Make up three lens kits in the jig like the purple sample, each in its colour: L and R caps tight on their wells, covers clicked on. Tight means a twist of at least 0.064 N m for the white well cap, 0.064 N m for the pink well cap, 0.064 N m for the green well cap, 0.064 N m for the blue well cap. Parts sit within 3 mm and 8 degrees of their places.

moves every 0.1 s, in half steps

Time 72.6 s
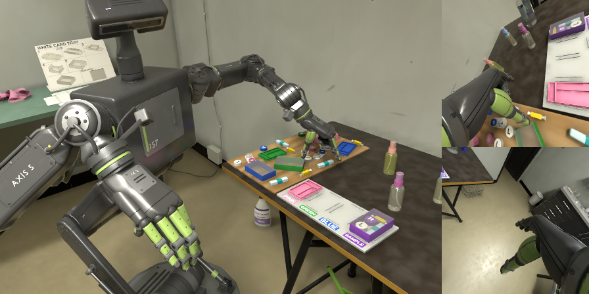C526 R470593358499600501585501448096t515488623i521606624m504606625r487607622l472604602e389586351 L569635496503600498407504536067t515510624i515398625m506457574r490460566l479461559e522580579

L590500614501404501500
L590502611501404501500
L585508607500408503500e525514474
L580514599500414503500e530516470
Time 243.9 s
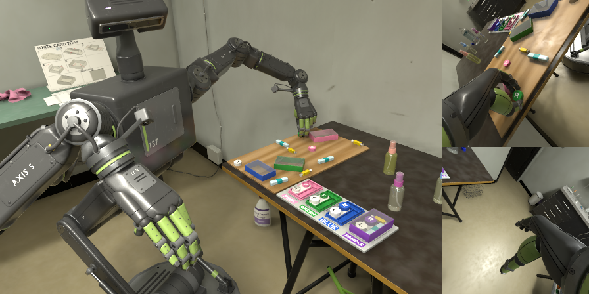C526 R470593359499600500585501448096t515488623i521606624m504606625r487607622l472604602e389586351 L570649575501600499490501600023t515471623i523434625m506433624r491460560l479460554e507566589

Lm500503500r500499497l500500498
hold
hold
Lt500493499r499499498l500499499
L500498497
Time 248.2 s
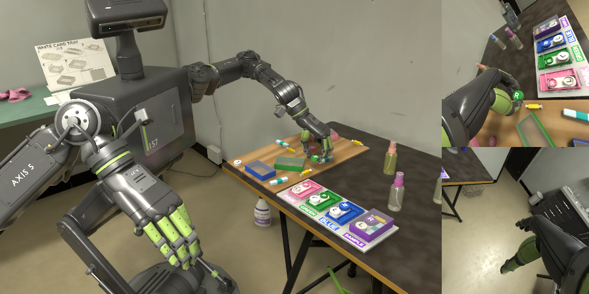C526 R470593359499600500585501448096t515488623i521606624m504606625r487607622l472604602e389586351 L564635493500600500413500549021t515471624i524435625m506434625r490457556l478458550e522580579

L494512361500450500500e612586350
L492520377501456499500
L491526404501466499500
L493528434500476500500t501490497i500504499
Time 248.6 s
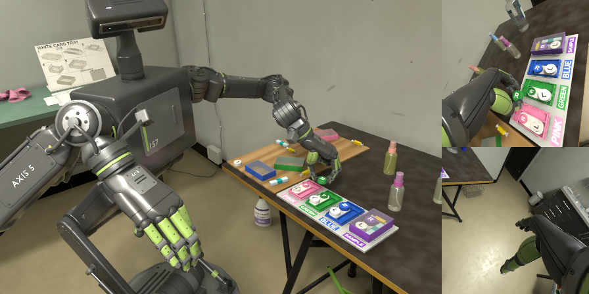C526 R470593358499600501585501448096t515488623i521606624m504606625r487607622l472604602e389586351 L563638469500600500402500521021t515471624i524435625m506434625r490457556l478458550e541596549

L496524465500486500500t501491498m501506498
L497520486500494500500i500503499m501505498
L499512499500498500500t500491498
L499506501
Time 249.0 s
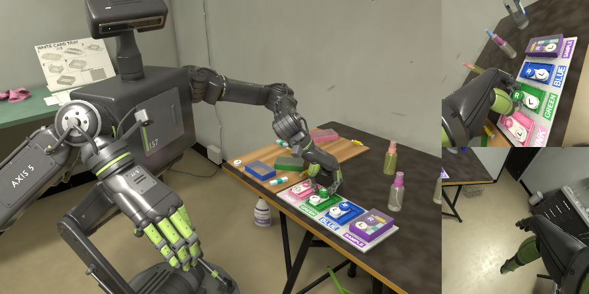C526 R470593358499600501585501448096t515488623i521606624m504606625r487607622l472604602e388586351 L562643462500600500401500512022t515471624i524435625m507434625r490457556l478458550e542600542

hold
hold
hold
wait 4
L500498506
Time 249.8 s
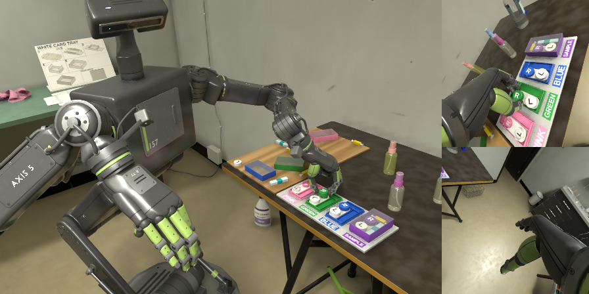C526 R470593358499600501585501448096t515488623i521606624m504606625r487607622l472604602e388586351 L562644462500600500401500512022t515471624i524435625m507434625r490457556l478458550e542600542

hold
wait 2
L500498500
L503500500499500499500t501491498
L503502500
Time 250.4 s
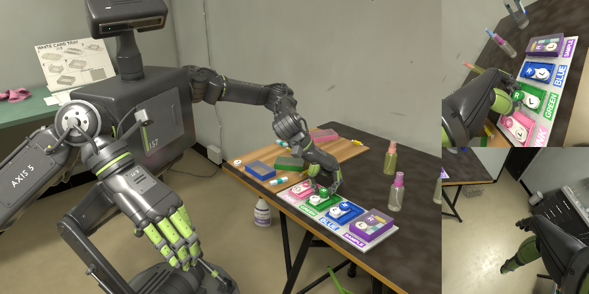C526 R470593358499600501585501448096t515488623i521606624m504606625r487607622l472604602e388586351 L563644462500600500401500512022t515471624i524435625m507434625r490457556l478458550e542600542

L501506501
L499508501
L499510501
hold
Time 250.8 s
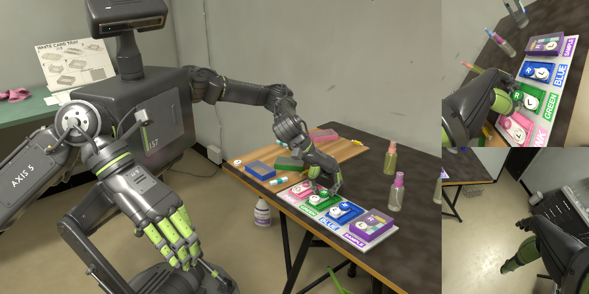C526 R470593358499600501585501448096t515488623i521606624m504606625r487607622l472604602e388586351 L563645462500600499401501512022t516471624i524435625m507434625r490457556l478458550e541601543

L500502503
Lt501489498i499504500m499506498
Lt501488497
Lt501487496i499505499m499507497
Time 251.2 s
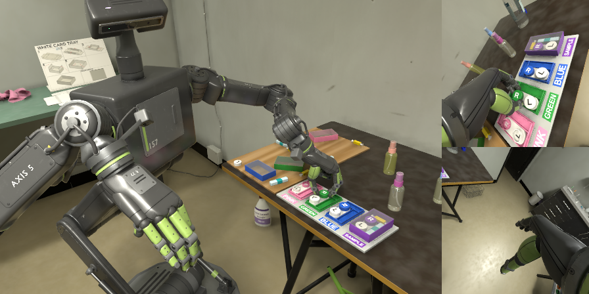C526 R470593358499600501585501448096t515488623i521606624m504606625r487607622l472604602e388586351 L563646462501600499401501512021t516471624i524435626m506434625r490457556l478458550e541601543

hold
Li499506498
Lt501488497
L500500503500506500500t501485496m500508497
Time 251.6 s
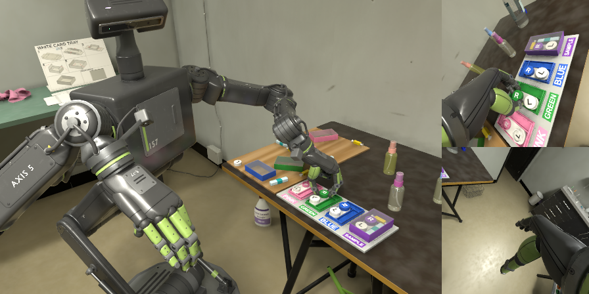C526 R470593358499600501585501448096t515488623i521606624m504606625r487607622l472604602e388586351 L563646462500600499401501512021t516471624i524435625m506435624r490457556l478458550e541601543

L501500501500534500500t501483495i499507498m500509497
L500500500500568500500
L499500501500592500500
L499500501500604500500e483456562
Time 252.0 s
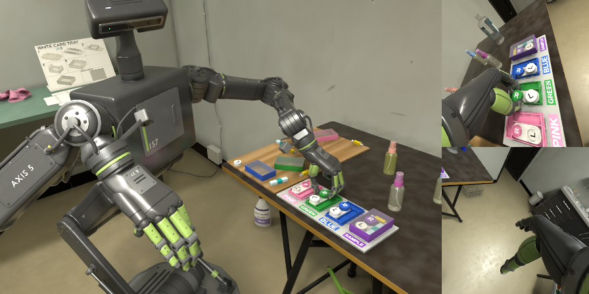C526 R470593358499600501585501448096t515488623i521606624m504606625r487607622l472604602e388586351 L563646462500600501420500560020t516470624i524435625m506435625r490457556l478458550e539597552

L501500501497600500500
L503498500497586500500
L501498499497580500500
L501498499499578501500
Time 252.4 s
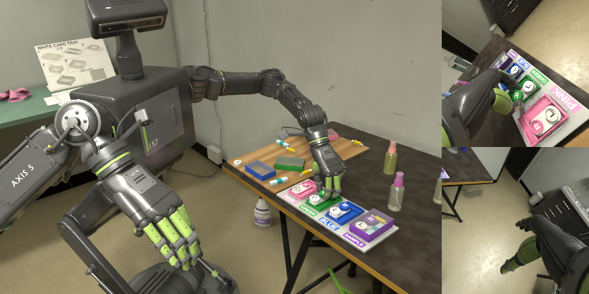C526 R470593358499600501585501448096t515488623i521606624m504606625r487607622l472604602e388586351 L563646462500600500472500596020t516470624i524435625m506435625r490457556l478458550e538590558

L500498500499574499500t500485496m500508498e511492483
L500498500499554499500t500493499i499503500m500504499
L500498500497526500500t500501500i500499500m500499500
Lt500502500i500497500m500497500
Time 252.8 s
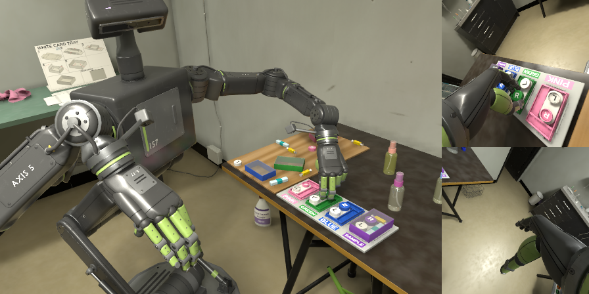C526 R470593358499600501585501448096t515488623i521606624m504606625r487607622l472604602e389586351 L563646462501600499504501600023t517472624i524434626m506434625r490457556l478458550e539590555

Lt500504500i500495500m500495500
Li500496500
Lm500498500
Lt499501500r500502504l500501503
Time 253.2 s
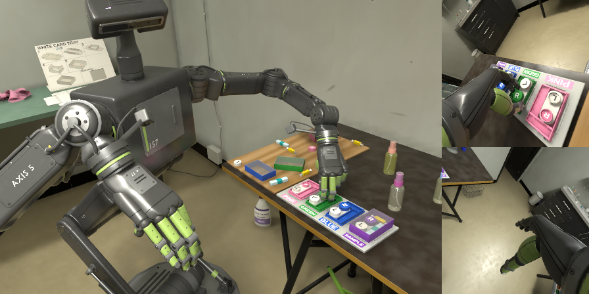C526 R470593358499600501585501448096t515488623i521606624m504606625r487607622l472604602e389586351 L563646462501600499504501600031t516475624i524430626m506430625r490457556l478458551e539590555

Lt499501500m500499500
L499498501501478499500t499502500r500502507l501502506
L499496501501446499500r500500504l500501503
L499496501500428500500m501500500r500500504e489512514
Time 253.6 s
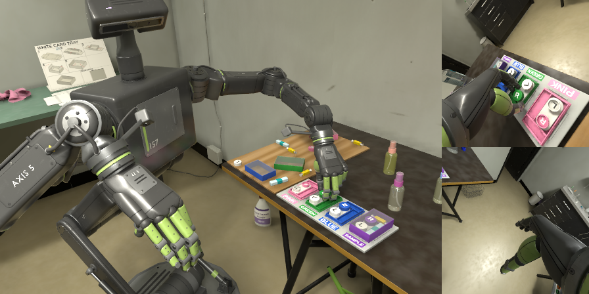C526 R470593358499600501585501448096t515488623i521606624m504606625r487607622l472604602e389586351 L563646462501600500485500599032t516477624i524430626m506429625r490459562l478460556e538589557

L499496501499422501500l500500502e486538509
L499498501500420500500r500500502e489554492
L501498501500412500500r500500502
L501498501500402500500l500500502
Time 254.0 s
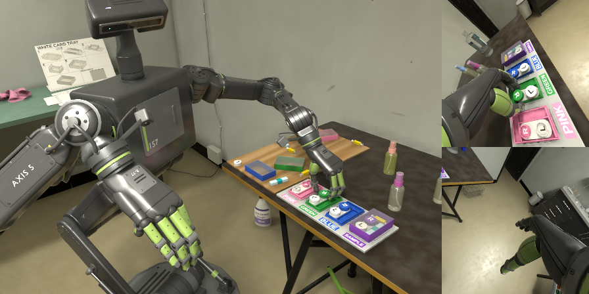C526 R470593358499600501585501448096t515488623i521606624m504606625r487607622l472604602e389586351 L563645462500600500426500567033t515477624i524430626m507429625r490459565l478460558e536598556

L501498501501400499500r500501501
L500500500501406499500r500501501l501500501
L500500500501428499500t500495500i500506500m500505500
L500500500501464499500
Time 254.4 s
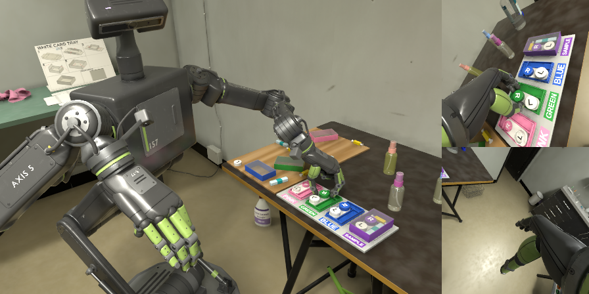C526 R470593358499600501585501448096t515488623i521606624m504606625r487607622l472604602e389586351 L564646462501600499401501514028t516475624i524432626m507432625r490460566l479460559e539606544

Li500506500m500505500
Li500506500m500505500
L500500503500500500500t500501500i499501500m500505500
Lt500498499i499503499m500501499
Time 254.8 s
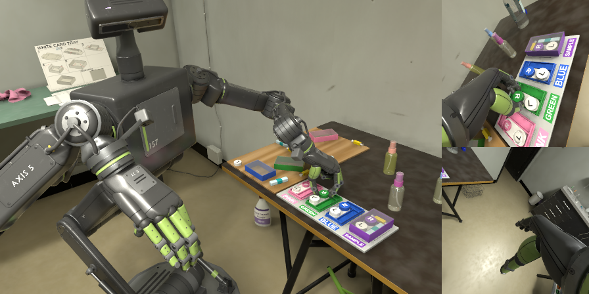C526 R470593358499600501585501448096t515488623i521606624m504606625r487607622l472604602e389586351 L564646462501600499401501512024t515475625i524436626m507436626r490460566l479460559e539607542

L499500501t500489497i499505498m499502498r500500498l500500499
Lt501482496i499508498m499504498r500500497l500500497
L499500501500516500500t501481495i499509498m499507498
L499500501500548500500i499509497r500500497
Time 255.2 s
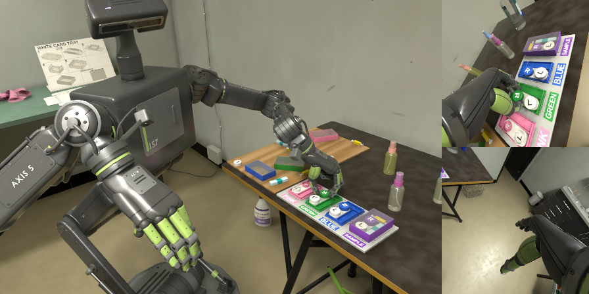C526 R470593358499600501585501448096t515488623i521606624m504606625r487607622l472604602e389586351 L564646462501600500402501521021t515472624i524436626m506436625r490460563l479460557e539606543

L500500503501578501500i498511496m500508497r500500497l501499498
L500500503500600503500l501499498
L500500503499604501500i498510497r500500497l500499498e489448559
L500498503497594500500
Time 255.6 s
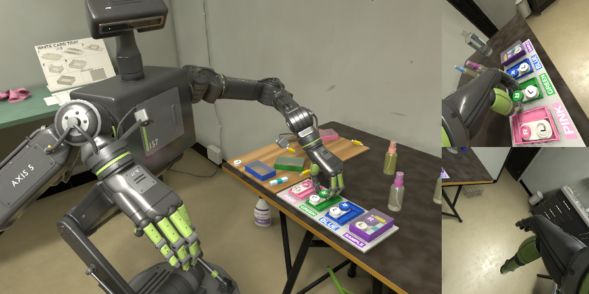C526 R470593358499600501585501448096t515488623i521606624m504606625r487607622l472604602e388586351 L563646462501600501439500579021t515472624i524436625m506437625r490460560l479459554e536598556

L500498500497584500500r500499497l500500498
L500498500497582500500
L501498501499580501500m500506498r500499498l500499498
L500498500499568499500t501490498i499506499m500504499l500500499
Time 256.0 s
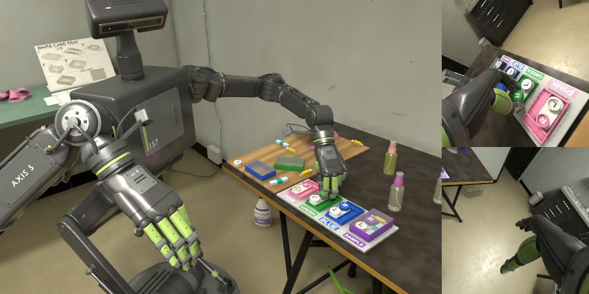C526 R470593358499600501585501448096t515488623i521606624m504606625r487607622l472604602e388586351 L564646462500600500493500600021t515472624i524436626m506436625r491459557l479459552e537594557

L499498499499538499500t500498500i500501500m500501500r500500501l500500501
Lt500502500i500498500m500498500
L499498501500502500500t500503500i500496500m500496500r500501501
Lt500505500i500493500m500494500r500501502l500500501
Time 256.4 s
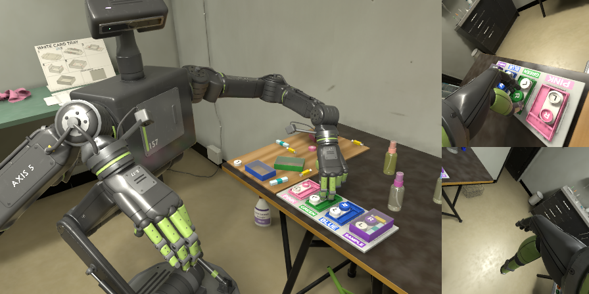C526 R470593358499600501585501448096t515488623i521606624m504606625r487607622l472604602e388586351 L563646462501600500504500600027t515475624i524433626m506433625r491459559l478459553e538595555

Lm500495500r500500503l500500502
Lt500502500i499497500r500500504
Lr500500504l501502503
L499498501500488500500t500499500r499500504l501502503
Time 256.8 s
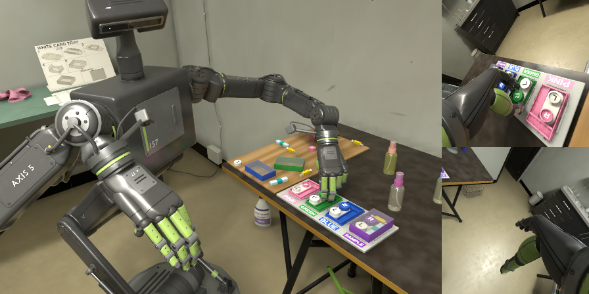C526 R470593358499600501585501448096t515488623i521606624m504606625r487607622l472604602e388586351 L564646462501600500503500600034t515478624i523429626m506429625r491460563l479460556e538595555

L500496503500458500500
L500496503500432500500l500500502e489504517
L499496501500418500500r500500501l500500502e487522510
L499498501500414500500
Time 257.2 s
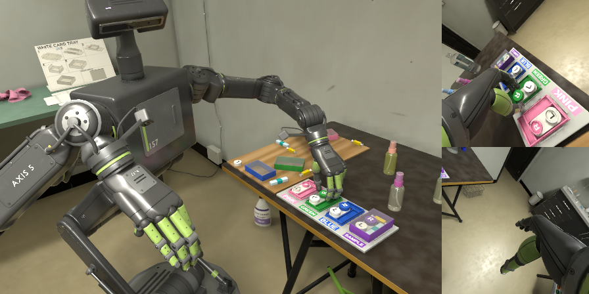C526 R470593358499600501585501448096t515488623i521606624m504606625r487607622l472604602e389586351 L563646462500600500454500589033t515477624i523429626m506429625r490460566l479461559e536597558

L500498500500408500500
L500498500500400500500
L500498500499398499500
L500500500500406497500
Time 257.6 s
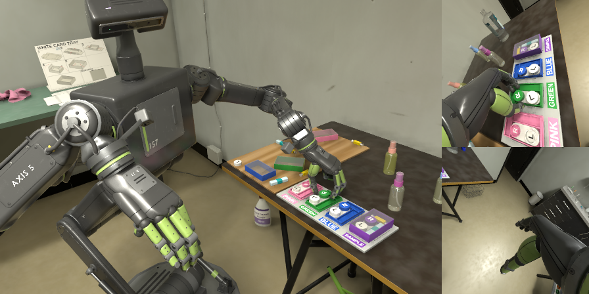C526 R470593358499600501585501448096t515488623i521606624m504606625r487607622l472604602e389586351 L564645462501600499407501537033t515477624i523429626m506429625r490460566l479461559e537604551

L499502501501424499500t500495500i500507499m500505500
L499500501503460500500
L499500501501488501500t500495500i500506500
Lt500498500i500502500m500505500
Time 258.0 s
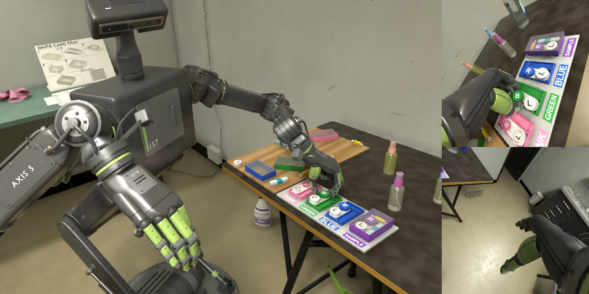C526 R470593358499600501585501448096t515488623i521606624m504606625r487607622l472604602e389586351 L564646462501600499401501512024t515473625i524434626m506434625r490460566l479461559e538609542

L500500503t500500499i500499500
Lm500502500
Lt500492498i500504499m500501499
Lt501486497i499508498m500503498r500500497l500500498
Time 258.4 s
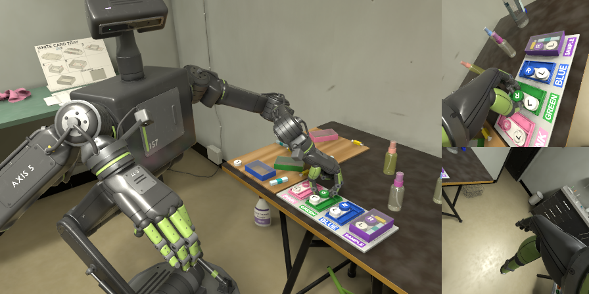C526 R470593358499600501585501448096t515488623i521606624m504606625r487607622l472604602e389586351 L564646462501600499401501512023t515473624i524434625m506435625r490460566l479461559e538609542

L499498501500512500500t500490499i500505499m500502499l501500497
L500498500500544500500t501491498i499506499m500504498r500500497
L501498501500576500500t501489498m500505498r500500497l501499497
L500498503500598500500t501487497i499507498m500506498r500500497e488452572
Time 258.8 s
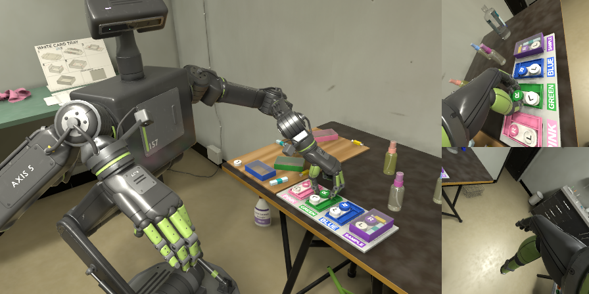C526 R470593358499600501585501448096t515488623i521606624m504606625r487607622l472604602e389586351 L564646462500600501413500549021t516471624i524435626m506436625r490460562l479460556e537605549

L499498501499604501500t501485496i499508498m500506498l500500498e492444562
L500498500497598500500t501484495i499510497m500507497r500499497l500500498
L500498500497588500500l500500498
L500498500497582500500r500499497l500499498
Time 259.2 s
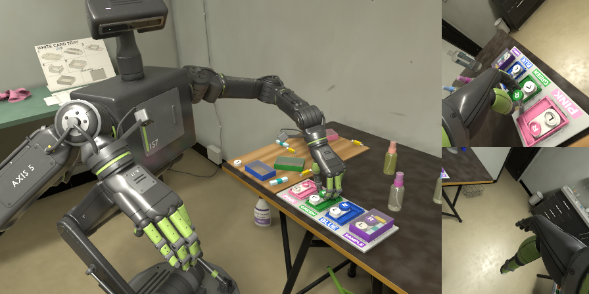C526 R470593358499600501585501448096t515488623i521606624m504606625r487607622l472604602e389586351 L563646462501600501465500594020t516471624i524435625m506436625r490459559l479460553e536597558

L500498500499580501500l500499498
L500498500499570501500t500490498i499506499m500504499l500500499
L497496500499540499500t499499500i500503499m500501500r500500501l500501501
L496498501499514499500t498502500i501502499m500497500
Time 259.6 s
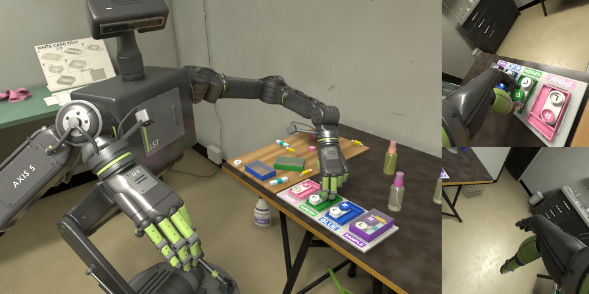C526 R470593358499600501585501448096t515488623i521606624m504606625r487607622l472604602e389586351 L564646462501600499503501600023t517472625i524431626m506437625r490459558l478460552e538596555

Lt499503500i501499499m500495500
L496498501t499505499i500496499m500494500r500500502l501500501
Lt499504500i499495500m500495501r500502503l501500502
Li499498500r500502503l500500502
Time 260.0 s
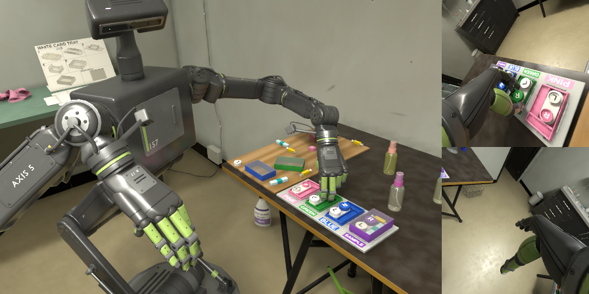C526 R470593358499600501585501448096t515488623i521606624m504606625r487607622l472604602e389586351 L564646462501600499504501600033t516477624i524429625m506430625r490460561l479461554e537596555

Lr500501503l500500504
L500498503500488500500
L500496503501458501500r500500502
L500496503501430501500r500500502l500500502
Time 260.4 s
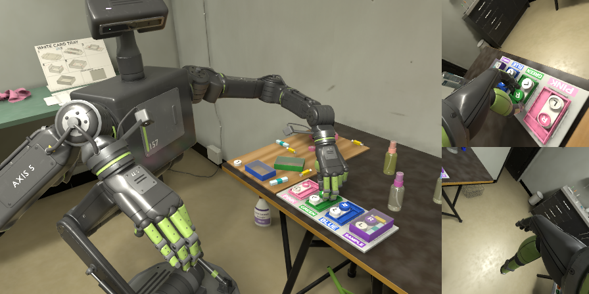C526 R470593358499600501585501448096t515488623i521606624m504606625r487607622l472604602e389586351 L564646462500600500483500599034t515478625i524429625m506429625r490461563l479461558e537596557

L499496501500420500500
L499498501499418499500
L499498501500412500500r500499501
L500498500500404500500
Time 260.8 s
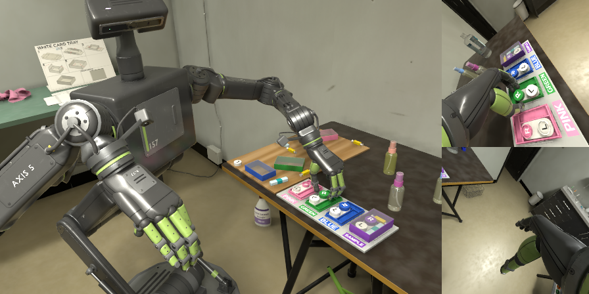C526 R470593358499600501585501448096t515488623i521606624m504606625r487607622l472604602e389586351 L563646462500600500428500570034t515478625i524429625m506429625r490460565l478461559e536598557

L500498500500398500500r500499501
L500500500501404499500
L500500500501420499500t500494500i500504500m500505500
L499502501501456499500
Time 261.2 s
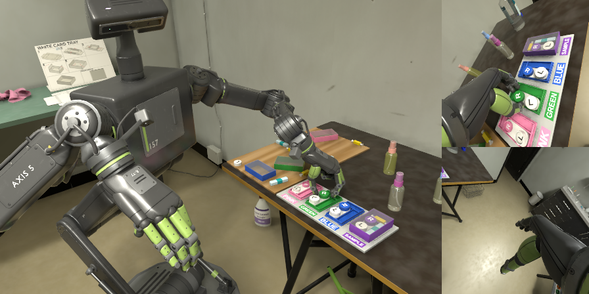C526 R470593358499600501585501448096t515488623i521606624m504606625r487607622l472604602e389586351 L564646462501600499401501514029t515475625i524431625m506432625r490460566l478461559e539606544

L500500503500486500500i500505500m500505500
Lt500495500i500505500m500505500
Lt500500499i500505500m500505500
L499500501t500498500i500501500m500501500
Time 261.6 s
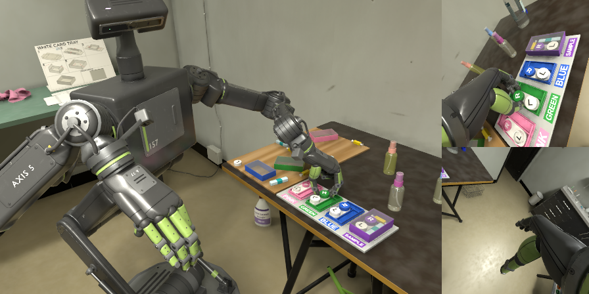C526 R470593358499600501585501448096t515488623i521606624m504606625r487607622l472604602e389586351 L564646462501600499401501512023t515474625i524435626m506436626r490460566l478461559e539607543

Lt501491498i499503499m500503498r500500499
Lt501483495i499505498m500505497r500500497l501500497
L499500501500510500500t502481494i499508497m500507496
L500500500500542500500r500500497
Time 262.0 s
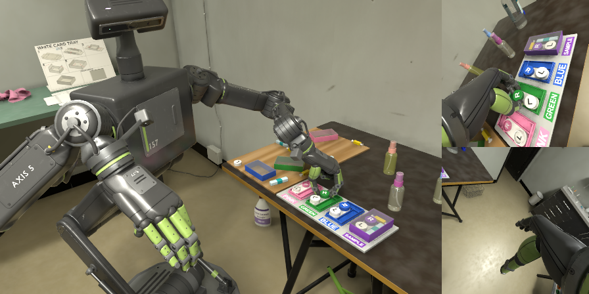C526 R470593358499600501585501448096t515488623i521606624m504606625r487607622l472604602e389586351 L564646462501600499402501519021t515471624i524435625m506436625r490460563l479461557e539607543

L501498501500574500500i499509497m500508497r500500497l500500498
L501498501500596500500t501483495i499509498l500500498
L500498500500604500500r500500497l500499498e489448559
L500498500497596500500
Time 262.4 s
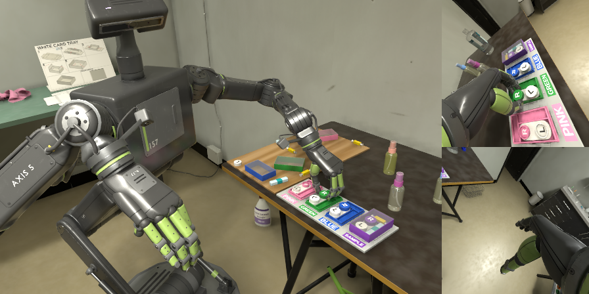C526 R470593358499600501585501448096t515488623i521606624m504606625r487607622l472604602e389586351 L564646462501600501437500577020t516471624i524435625m506436625r491460560l479460554e536599556

L501496501497584500500r500499497l500499498
L501498501499580501500
L501498501500580500500
L501498499499574499500r499499499l500499498
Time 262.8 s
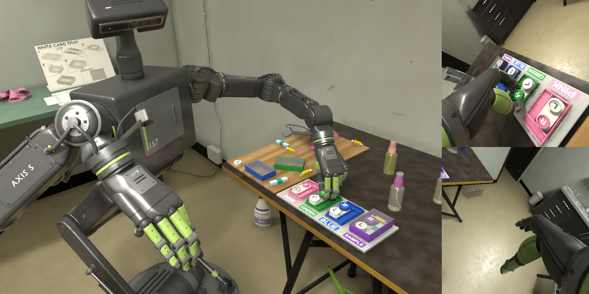C526 R470593358499600501585501448096t515488623i521606624m504606625r487607622l472604602e388586351 L564646462501600500490500599021t517471624i524433626m506437625r491459557l479459552e537595557

L497498500497546500500
hold
Li499514496m500504499r500499499
L493498501
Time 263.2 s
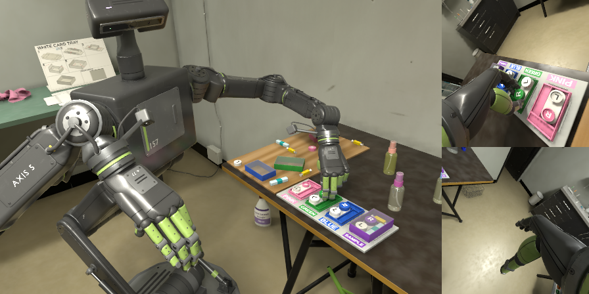C526 R470593358499600501585501448096t515488623i521606624m504606625r487607622l472604602e388586351 L565646462501600499503501600020t516470624i523432626m506438625r490458556l478458551e538595555

hold
Lt499485495i499512496r500499499
hold
Lt500485496i499514496
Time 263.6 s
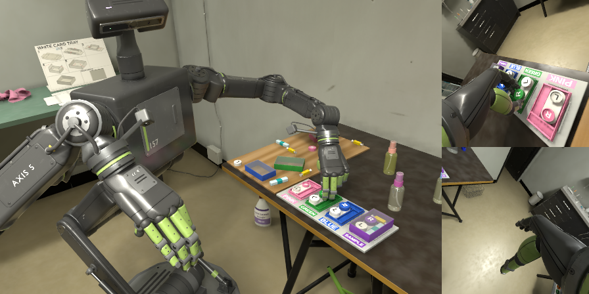C526 R470593358499600501585501448096t515488623i521606624m504606625r487607622l472604602e388586351 L564646462501600499503501600020t515470624i523432626m506438625r490457556l478458551e538595555

Lt500489498i499510498m500503499
Lt500497500i500503500m500501500
Lt500501500i500499500m500499500
Lt500503500i500496500m500497500
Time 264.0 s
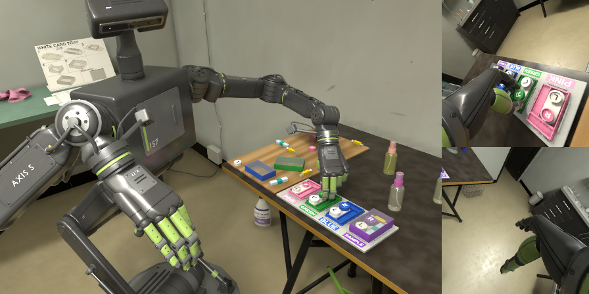C526 R470593358499600501585501448096t515488623i521606624m504606625r487607622l472604602e388586351 L564646462501600499503501600022t515472624i523431626m506437625r490457556l478458551e538595555

Lt500505499i500494499m500493499r500501501
Lt500505500i500497500m500491500r500501502l500501501
Lt500504500i501500499m500494500r500502506l501502505
Lr500501505l500502504
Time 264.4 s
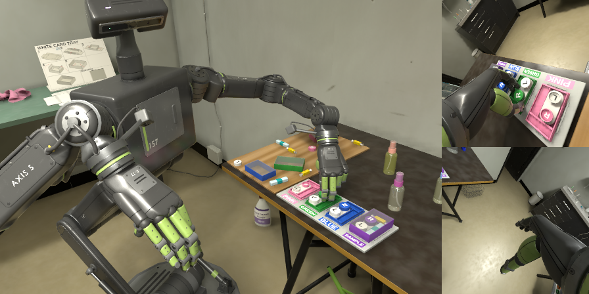C526 R470593358499600501585501448096t515488623i521606624m504606625r487607622l472604602e388586351 L564646462501600499503501600034t515477624i523427626m506429625r490458558l478459552e538595555

L500498500501494499500l501502504
L501498499501464499500r500500502l501502503
L500496497500436500500r500500502
L499496499500420500500r500500502l500500502e487524510
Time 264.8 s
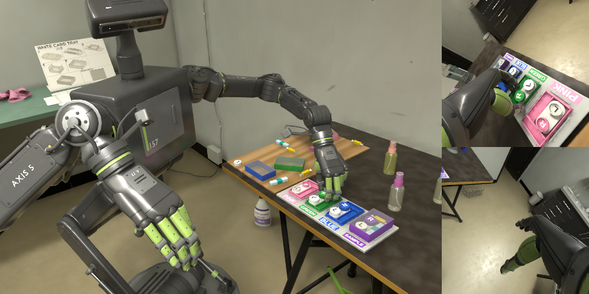C526 R470593358499600501585501448096t515488623i521606624m504606625r487607622l472604602e388586351 L564646461501600500472500596034t515478624i524429625m506429625r490459563l479462557e537595557

L497498500500416500500r500500502e483554497
L499500501500412500500i500501500r500500502
L501500501499412499500l500499501
L500500500499432499500t500495500i500504500m500504500r500501502l500499501
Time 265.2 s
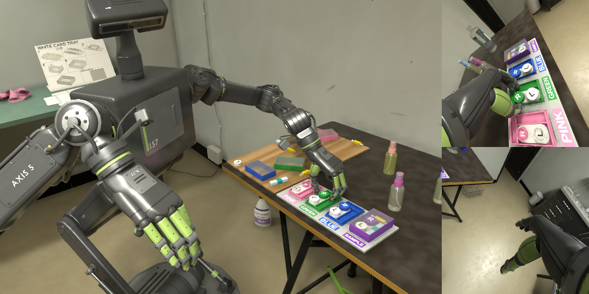C526 R470593358499600501585501448096t515488623i521606624m504606625r487607622l472604602e389586351 L564646461501600500425501567034t515478624i524429625m506429625r490459565l479461558e535604554

L500498500500466500500i500504500
L499498501500490500500i500504500m500504500
Lt500501500i500504500m500504500
Li500504500m500504500
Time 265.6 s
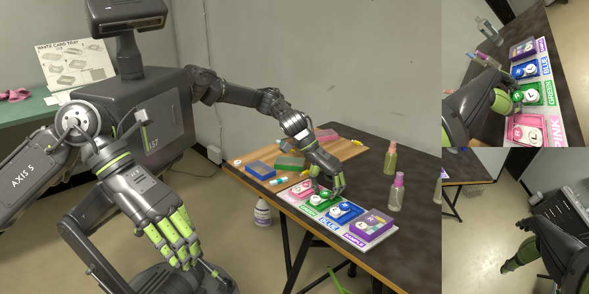C526 R470593358499600501585501448096t515488623i521606624m504606625r487607622l472604602e389586351 L564646461501600499416501554026t515474624i524434625m506433625r490460566l478461559e535606552

Li500504500m500504500
Lt500501500i500504500m500504500
Li500505500m500504500
Li500499500m500505500
